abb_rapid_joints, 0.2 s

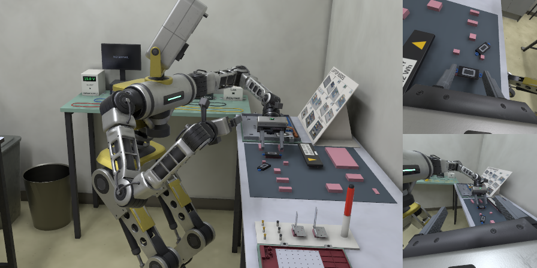R joints 34 24 -6 110 -62 88 -62, 367 -81 1008, -22 97 -8, 90 23 36, 110. L joints 94 88 -105 124 -68 37 -38, 404 232 847, 40 -64 -65, -85 -52 -1, 60. Torso joints 281. Base. Camera 1055 -1197 1415, -54 78 -32, 82 57 2
T_ROB_R: MoveAbsJ [34.0,24.3,-6.1,110.3,-62.1,88.4,-62.1], vmax, fine, tool0;
T_ROB_R: g_MoveTo 110.0;
T_ROB_L: MoveAbsJ [94.3,87.8,-105.3,123.7,-68.0,36.9,-38.3], vmax, fine, tool0;
T_ROB_L: g_MoveTo 60.1;
Set_torso [281.5];
Set_base [0.0,0.0,0.0];

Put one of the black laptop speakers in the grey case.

T_ROB_L: MoveAbsJ [94.1,87.7,-105.4,123.5,-67.7,36.8,-38.9], vmax, fine, tool0;
